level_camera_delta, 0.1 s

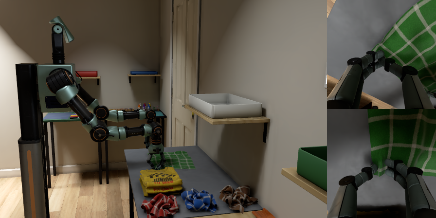R -38 635 1611, 0 99 13, 97 -3 24, 14, tips 0 -16 145, 12 14 147, -12 15 146. L -82 613 1873, 1 100 -4, 79 -3 -61, 0, tips 0 2 141, 12 -2 145, -12 -2 145. Base. Camera 1413, 0 18 98, 100 -1 0

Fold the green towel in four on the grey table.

R502502500500500500492t500505500i500495500m500497501 L500500500500500500501t500504502i500498501m500498501 B500500500
